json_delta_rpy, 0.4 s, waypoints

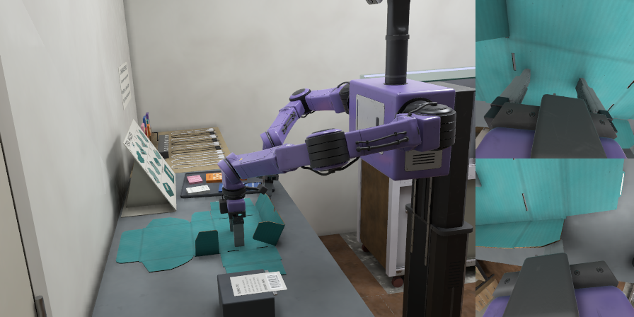R 417 -186 25, 19 29 -94, 5 -96 -28, 0. L 554 31 15, 0 0 -100, -1 -100 0, 94. Base. Camera 701 1282 624, -12 -95 -28, -99 15 -6

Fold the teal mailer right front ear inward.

{"right": {"position": {"x": 61.2, "y": 15.8, "z": 19.4}, "rotation": {"roll": -0.8, "pitch": 4.0, "yaw": 0.0}}, "left": {"position": {"x": -0.9, "y": 0.3, "z": -6.0}, "rotation": {"roll": 0.1, "pitch": 0.1, "yaw": -0.1}}}
